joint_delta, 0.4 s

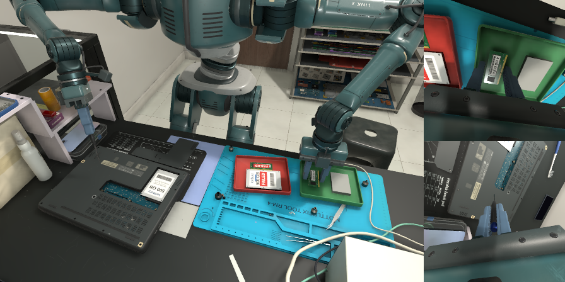R joints 98 65 -110 128 -107 56 -60, 416 -197 170, 32 26 -91, 73 55 41, 10. L joints 76 95 -115 124 -114 56 -139, 259 410 28, 3 0 -100, -9 100 -1, 35. Torso joints 413. Base. Camera 824 327 625, -69 -28 -67, -35 94 -3

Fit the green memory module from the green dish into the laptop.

R500500500500500500500490 L508516518514516523544500 B500500500
